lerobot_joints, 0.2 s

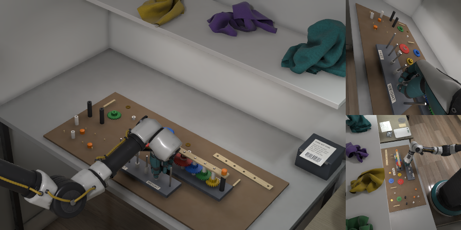R joints 39 27 70 50 -82 -46, 588 -370 53, 0 0 -100, 77 63 0, 6, tips 16 36 125, 22 56 125, 4 58 126, -13 51 122, -27 53 109. Torso joints 308. Base. Camera -512 -1112 1263, 68 43 -60, 56 -82 5
{"j1.pos": 39.3, "j2.pos": 26.7, "j3.pos": 70.0, "j4.pos": 49.5, "j5.pos": -81.8, "j6.pos": -46.4, "grip.pos": 6, "thumb_x.pos": 15.6, "thumb_y.pos": 36.2, "thumb_z.pos": 124.5, "index_x.pos": 21.6, "index_y.pos": 55.5, "index_z.pos": 125.3, "middle_x.pos": 4.2, "middle_y.pos": 57.9, "middle_z.pos": 125.5, "ring_x.pos": -12.5, "ring_y.pos": 50.9, "ring_z.pos": 121.8, "little_x.pos": -27.2, "little_y.pos": 52.5, "little_z.pos": 109.5, "t1.pos": 307.6, "forward.pos": 0.0, "left.pos": 0.0, "turn_left.pos": 0.0}

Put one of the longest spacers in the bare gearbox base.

{"j1.pos": 39.2, "j2.pos": 26.7, "j3.pos": 70.1, "j4.pos": 49.5, "j5.pos": -81.8, "j6.pos": -46.4, "grip.pos": 10, "thumb_x.pos": 15.6, "thumb_y.pos": 33.2, "thumb_z.pos": 124.5, "index_x.pos": 21.6, "index_y.pos": 58.5, "index_z.pos": 125.3, "middle_x.pos": 4.2, "middle_y.pos": 60.9, "middle_z.pos": 125.5, "ring_x.pos": -12.5, "ring_y.pos": 54.9, "ring_z.pos": 121.8, "little_x.pos": -27.2, "little_y.pos": 56.5, "little_z.pos": 109.5, "t1.pos": 307.6, "forward.pos": 0.0, "left.pos": -0.1, "turn_left.pos": 0.0}
